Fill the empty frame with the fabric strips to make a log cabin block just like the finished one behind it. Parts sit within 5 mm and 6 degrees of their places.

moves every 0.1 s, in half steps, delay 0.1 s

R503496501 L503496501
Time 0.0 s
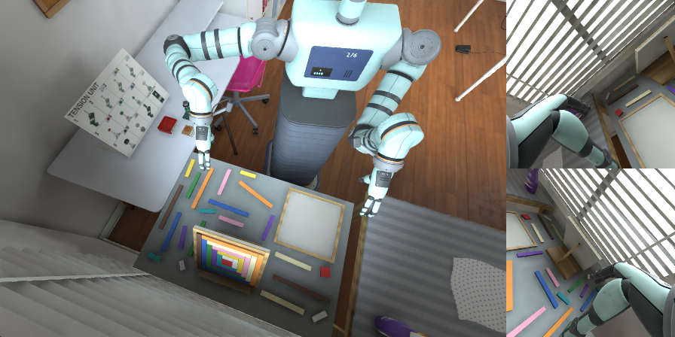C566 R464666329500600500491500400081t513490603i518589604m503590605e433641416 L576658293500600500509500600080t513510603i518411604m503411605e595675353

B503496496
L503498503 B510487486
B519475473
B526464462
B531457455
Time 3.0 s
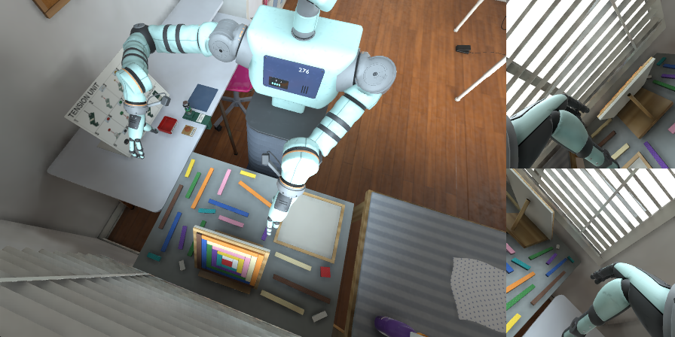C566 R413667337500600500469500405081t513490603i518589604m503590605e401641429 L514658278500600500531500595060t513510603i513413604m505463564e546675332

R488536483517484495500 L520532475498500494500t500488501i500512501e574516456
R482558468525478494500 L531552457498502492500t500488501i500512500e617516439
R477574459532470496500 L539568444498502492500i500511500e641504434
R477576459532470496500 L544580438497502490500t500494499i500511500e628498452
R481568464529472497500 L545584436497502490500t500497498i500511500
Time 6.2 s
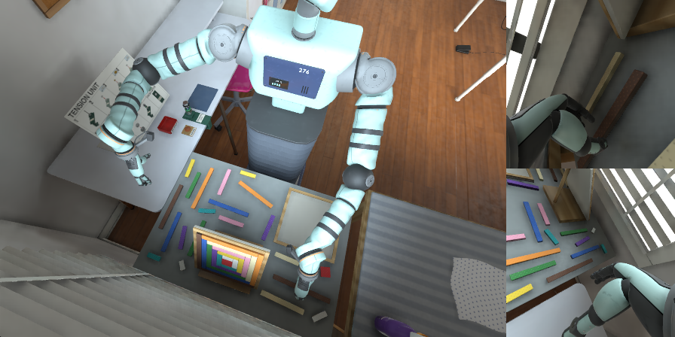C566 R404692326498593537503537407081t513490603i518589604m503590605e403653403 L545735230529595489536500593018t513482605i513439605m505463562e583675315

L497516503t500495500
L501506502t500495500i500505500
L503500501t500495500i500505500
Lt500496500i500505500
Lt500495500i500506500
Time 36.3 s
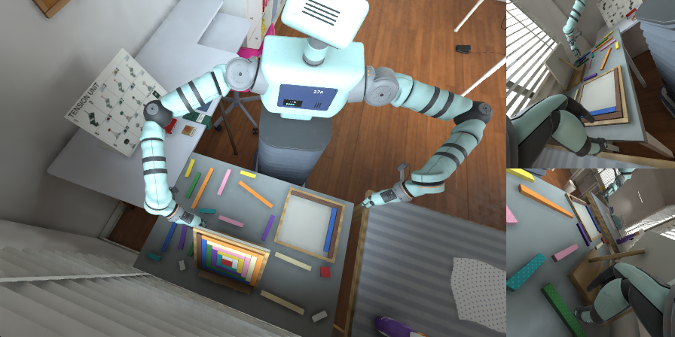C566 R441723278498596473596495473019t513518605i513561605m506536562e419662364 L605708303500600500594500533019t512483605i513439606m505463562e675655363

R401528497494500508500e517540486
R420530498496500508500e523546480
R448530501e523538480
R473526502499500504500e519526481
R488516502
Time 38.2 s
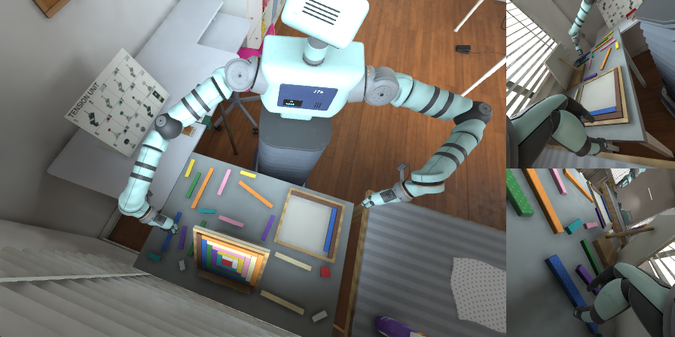C566 R418734277492595470597500474018t513518605i513561605m506536562e424673359 L605708303500600500594500533019t512483605i513439606m505463562e675655363

R504514505t500505500i500495500
R503506503t500505500i500495500
Rt499505500i500495500
Ri500495500
Rt500503500
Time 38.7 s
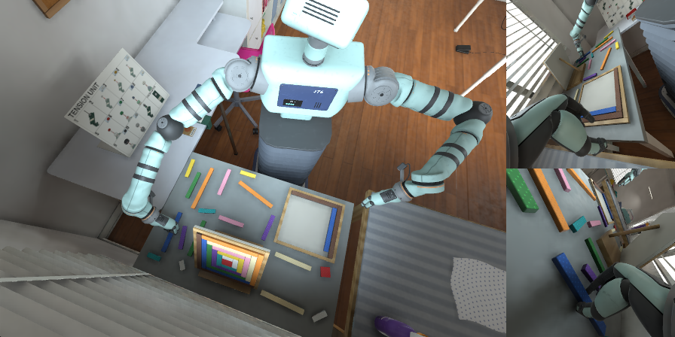C566 R419737278492595470596500473007t513525605i513553606m506537562e425674359 L605708303500600500594500533019t512483605i513439606m505463562e675655363

R501490504t501504499i501496499
R512472505500504500500t501508497i501492497m500500498
R529456506501510502500t501512496i502489496m500500497
R559450513501520502500
R588450519501528502500m500500497
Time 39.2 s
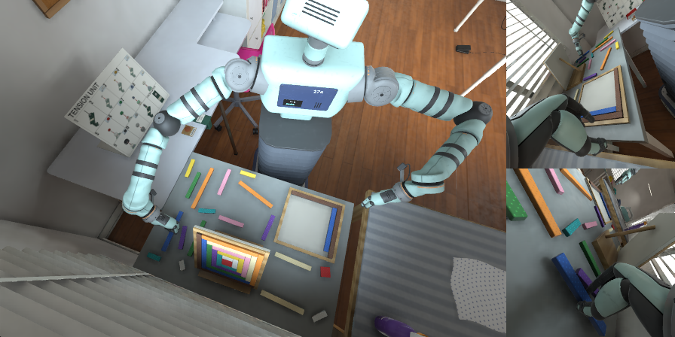C566 R423731278489595471595501468005t513526604i513552605m506537560e419668367 L605708302500600500594500533019t512483605i513439606m505463562e675655363

R608458523501534502500
R616468525501536502500m500500497e484442515
R621474525500536500500
R623478525502538499500
R623482525502538499500m500500497
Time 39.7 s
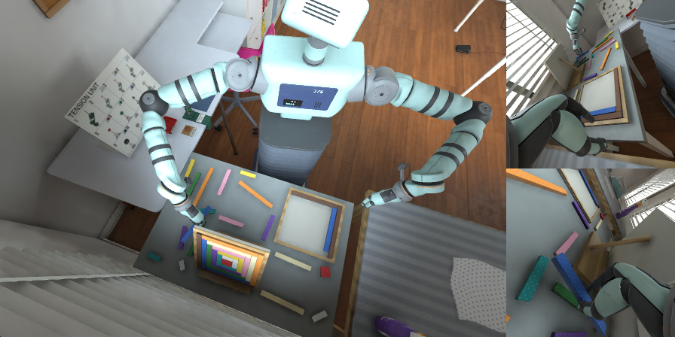C566 R453722285478595477579504439005t513526604i513552605m506537557e415656370 L605708303500600500594500533019t512483605i513439606m505463562e675655363

R620484524502538499500
R620488522502540499500
R620490522500542500500
R620492522501540502500t501511497m500501499
R618494522503540501500
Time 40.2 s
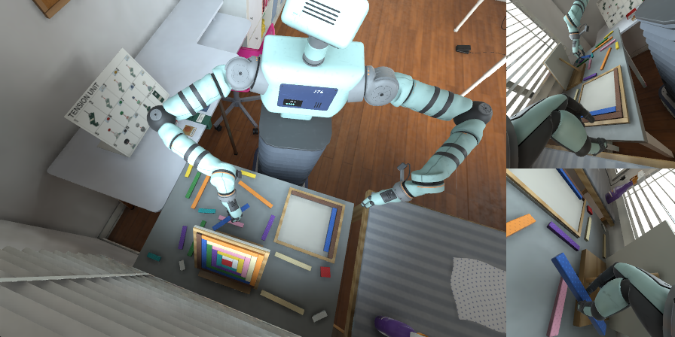C566 R486720291471595488552506415005t513526604i513552605m506537554e426667353 L605708303500600500594500533019t512483605i513439606m505463562e675655363

R618496524503540501500
R618498524503540501500
R616502523502540499500
R616504523502540499500e634514433
R616506525503540501500
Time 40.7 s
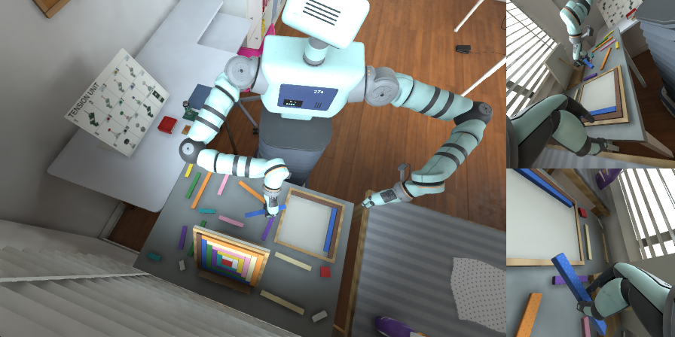C566 R518720297468595503517509402006t513526604i513552605m506538553e458676332 L606708303500600500594500533019t512483605i513439606m505463562e675655363

R616508525503538501500
R616512525502538499500
R612518524501538497500e638470487
R594522521501532497500e621476500
R577526518501526497500
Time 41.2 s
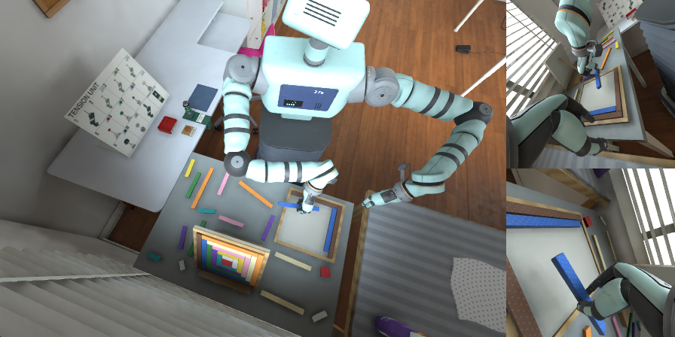C566 R550725304471594517481511402006t513526604i513552605m506538553e496671325 L606708302500600500594500533019t512483605i513439606m505463562e675655363

R550528512499518496500
R525524507499510496500
R509514503
R501506504
hold
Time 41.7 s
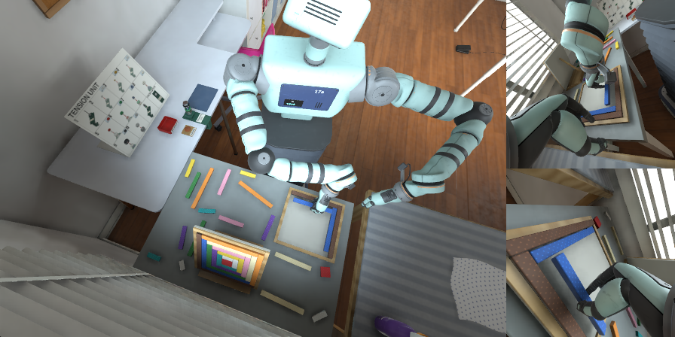C566 R560731306474594521469512406006t513526604i513552605m506538553e505673328 L606708303500600500594500533019t512483605i513439606m505463562e675655363

hold
hold
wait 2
R494496502
hold
hold
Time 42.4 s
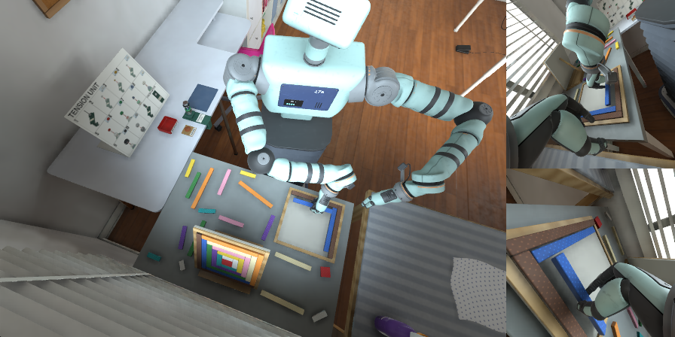C566 R560732306474594520470512405006t513526604i513552605m506538553e505673328 L606708303500600500594500533019t512483605i513439606m505463562e675655363

Rt502511497
hold
R499498503500502500500t502508498i501492498
R499506504497504503500t500503499i500497499
R502514506495504504500t499500500i500501500e516500504
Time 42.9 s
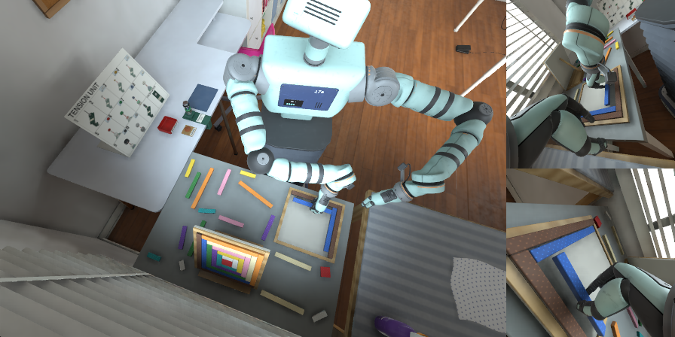C566 R560732306474594520469512406006t514526604i513552605m506538553e506674328 L606708303500600500594500533019t512483605i513439606m505463562e675655363

R503512503t499499500i500501500e515494502
R506504500502502499500t499498500i500502500e513490500
R501498497519500492500t500497500i500502500e500482494
R497492497534500487500t500494500i500505500m500500501
R500490506526500490500t500494500i500506500m500499505
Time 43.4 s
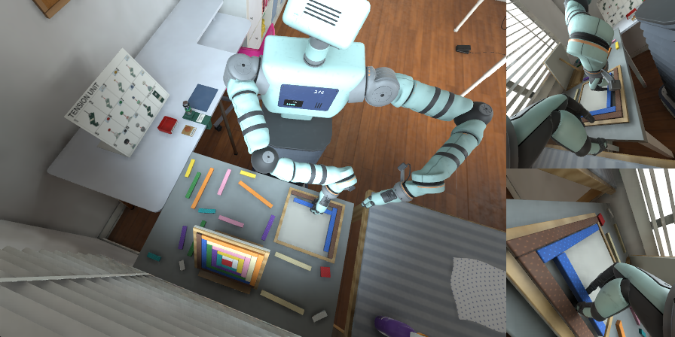C566 R561734306476593528468519407011t513523605i513555605m506538553e506671327 L606708303500600500594500533019t512483605i513439606m505463562e675655363

R505492517i500505500m500500505
R508492525502500499500m500500505
R508492525m499500505
R505492517
R502492508
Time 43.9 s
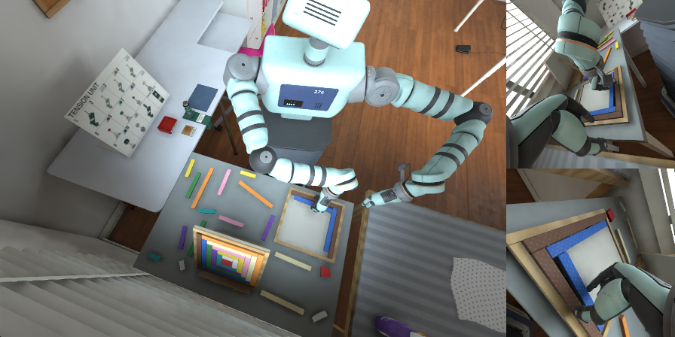C566 R563733310479591536468528409018t513518605i513561605m505537561e507670327 L606708303500600500594500533019t512483605i513439606m505463562e675655363

R497488499
R494480494
R482466491498494501500
R465454490498488501500
R436452484496476501500
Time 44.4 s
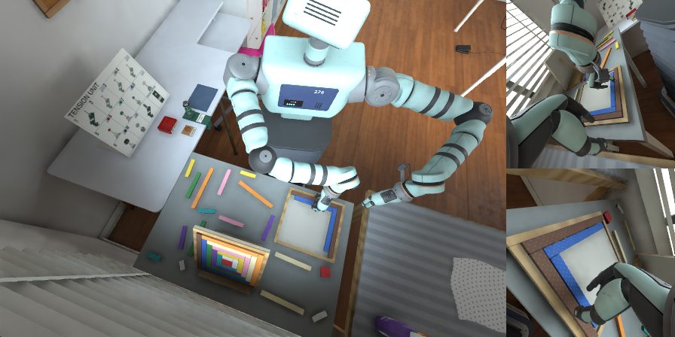C566 R561728309478591534471527408019t513518605i513561605m505537562e502665325 L606708303500600500594500533019t512483605i513439606m505463562e675655363

R409458476494466502500
R391468471494458502500
R382476470494454500500e363520511
R379484468492454500500e358534529
R379488468492454500500e362542547
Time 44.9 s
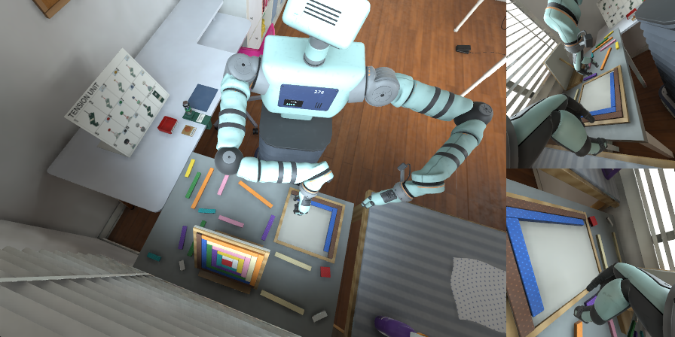C566 R534719301468593519506521402019t513518605i513561605m505537562e468666325 L606708302500600500594500533019t512483605i513439606m505463562e675655363

R377494467494454500500
R375498467493452498500
R377500467491452499500
R377502467491452497500
R377506467492452496500
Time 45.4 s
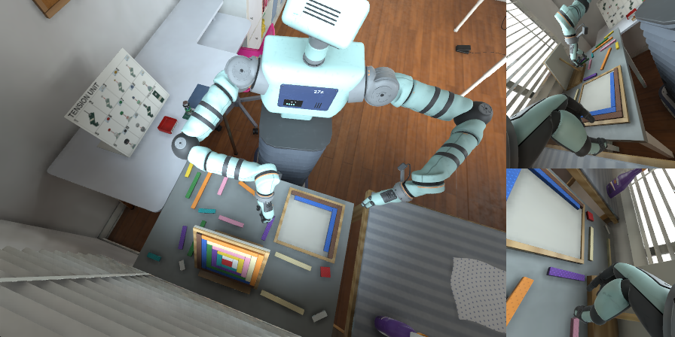C566 R500718290467594496548514413019t513518605i513561605m505537562e433669346 L606708303500600500594500533019t512483605i513439606m505463562e675655363

R377510467494452495500
R377512467496452495500
R379516466494452494500
R378520464493454492500
R381524466494456494500
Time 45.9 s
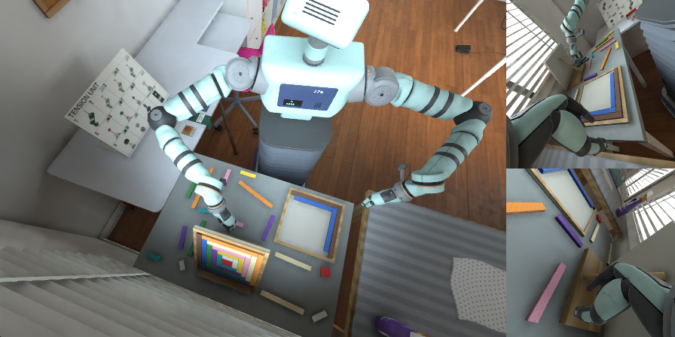C566 R467723280477595479581507442019t513518605i513561605m505537562e419663363 L605708303500600500594500533019t512483605i513439606m505463562e675655363

R399528471494460494500
R421532476496468495500
R448532487497478497500
R474528496497488499500
R489516499498494501500
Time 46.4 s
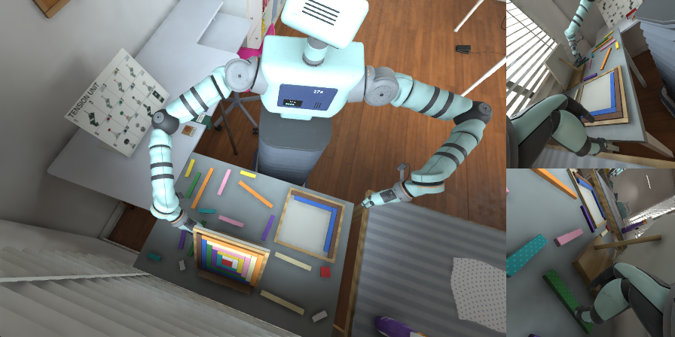C566 R445731273490595471595500468019t513518605i513561605m505537562e423672361 L605708302500600500594500533019t512483605i513439606m505463562e675655363

R498504501
hold
R503498501
hold
hold
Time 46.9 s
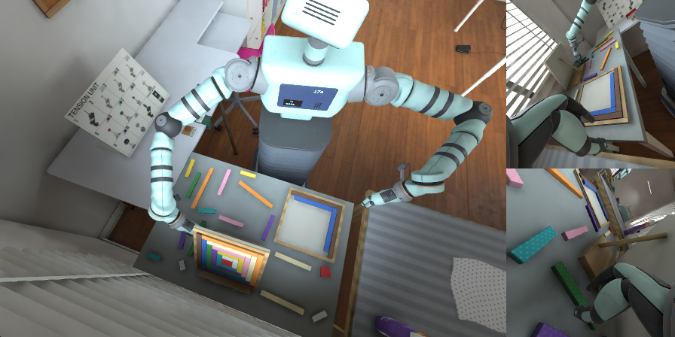C566 R444733273491595471595500469019t513518605i513561605m505537562e423673361 L605708303500600500594500533019t512483605i513439606m505463562e675655363

hold
hold
hold
R503496503
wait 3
R502510499t500506500i500495500
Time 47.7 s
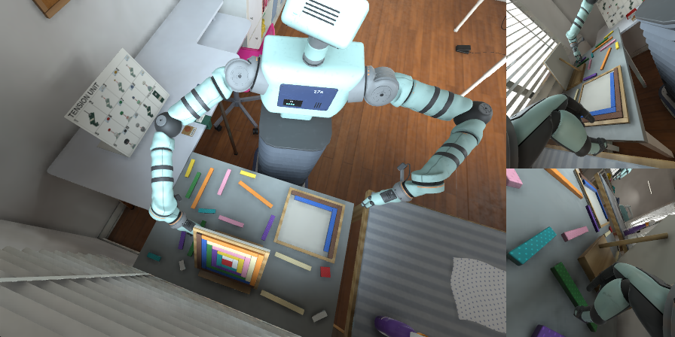C566 R445733273491595471595500469019t513518605i513561605m505537562e423673361 L605708303500600500594500533019t512483605i513439606m505463562e675655363

R504520499
R503516501i500495500
R501506502t500505500i500494500
R501500502i500494500
Rt500504500i500494500
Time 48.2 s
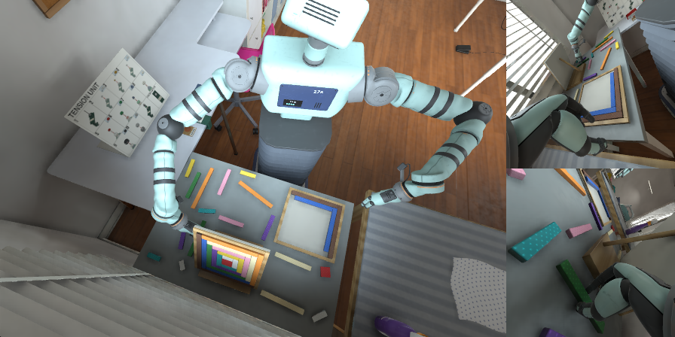C566 R445737273491595471595500469008t513525605i513554606m505537562e424675360 L605708303500600500594500533019t512483605i513439606m505463562e675655363

R501496502t500501499i500498499
R503492503t500505498i500494498
R512476513t501509497i502491497m500500497
R524458524t501511497i502489497
R547454542
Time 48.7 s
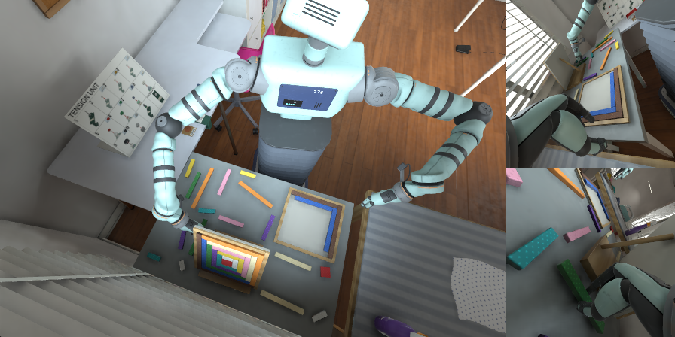C566 R448733275490595470595500469006t513526604i514552605m505537560e422672363 L605708302500600500594500533019t512483605i513439606m505463562e675655363

R573458559t501511497m500500497
R590464567499498496500
R598470566m500500497
R605476562501500496500
R611480554501500496500m500500498
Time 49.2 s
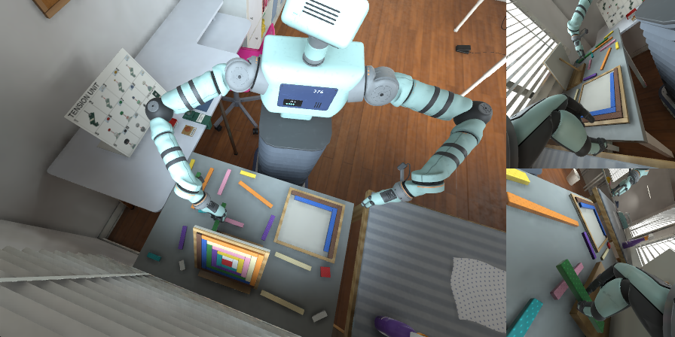C566 R472724291492595470595498469006t513526604i514552606m505537556e416664370 L605708303500600500594500533019t512483605i513439606m505463562e675655363

R615484546499500496500
R619486539499500496500m500500498
R620488528500500494500
R620492522
R621494511499500496500m500501499
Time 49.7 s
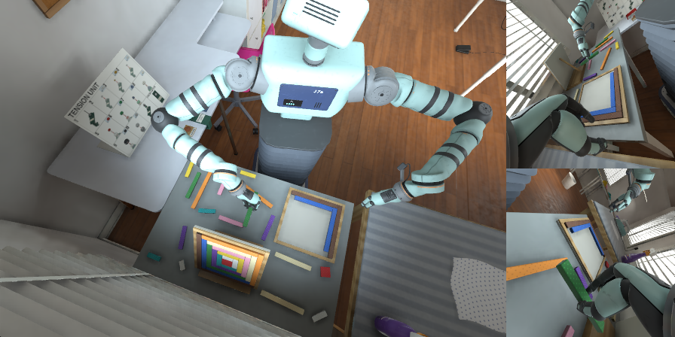C566 R504721300495595469595495469006t513526604i514552606m505537554e424672360 L605708303500600500594500533019t512483605i513439606m505463562e675655363

R622498502499500496500
R622500494499500496500
R621502486498500494500
R619506478
R615508473499500496500
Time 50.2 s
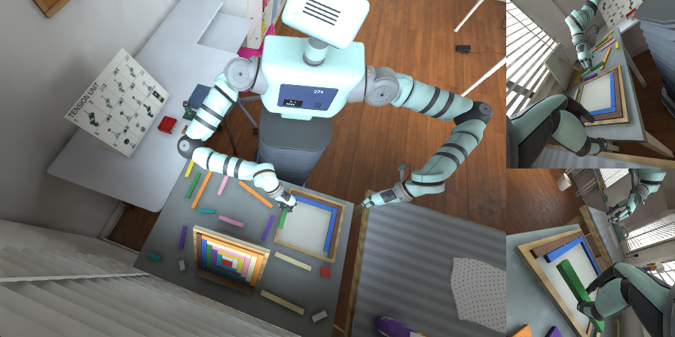C566 R538722297498595468595492469006t513526604i514552606m505538553e448685342 L606708303500600500594500533019t512483605i513439606m505463562e675655363

R613512465497500497500
R607518461496500495500
R593522463
R573524467
R547524477
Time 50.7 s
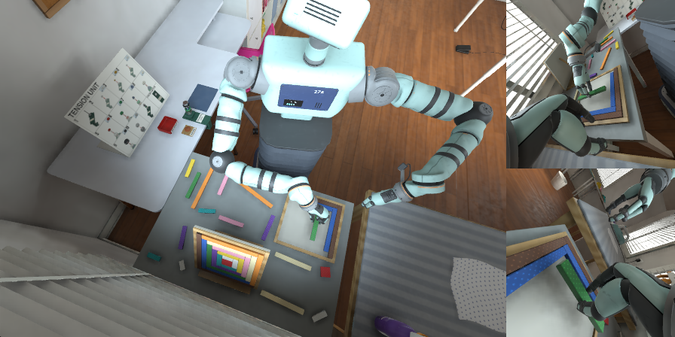C566 R565728287500595468594490469006t513526604i514552606m505538553e475689334 L606708303500600500594500533019t512483605i513439606m505463562e675655363

R525522486
R508514493499500496500
R500506500
hold
hold
